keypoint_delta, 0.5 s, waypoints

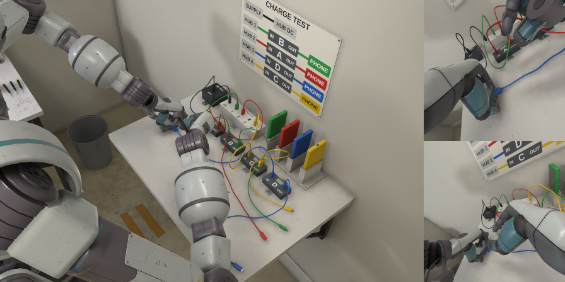R -89 955 1000, -53 54 65, 80 6 60, 14, tips 22 34 153, 23 82 155, 8 54 93. L -157 1081 1093, 0 100 0, -80 0 -60, 3, tips 24 -41 133, 27 -73 135, 9 -54 92. Base. Camera 1882, 0 73 69, 100 0 0

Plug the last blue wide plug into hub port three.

R499500501498502496505502502t500500500i500500500m500500500 L494483505517499487510499481t500492497i501508497m500500492 B501500500
